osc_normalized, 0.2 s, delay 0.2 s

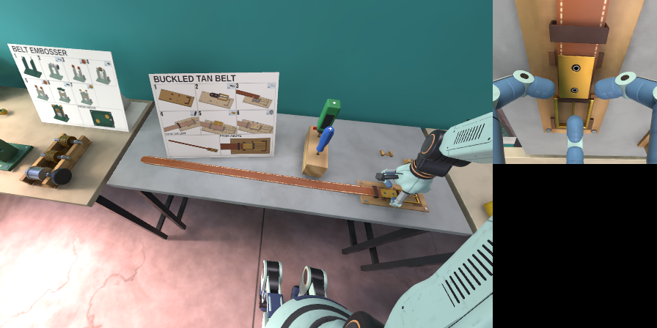R 379 -248 21, 1 -18 -98, 89 -44 9, 42, tips 0 -30 133, 26 15 133, -24 14 132. Base. Head 9 57. Camera 48 220 607, 53 8 -84, 15 -99 0

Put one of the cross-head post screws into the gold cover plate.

[0.000, 0.000, 0.003, 0.000, 0.000, 0.000, 0.41, 0.000, 0.000, 0.000, 0.000, 0.000, 0.000, 0.000, 0.000, 0.000, 0.000, 0.000, 0.000, 0.000, 0.000]
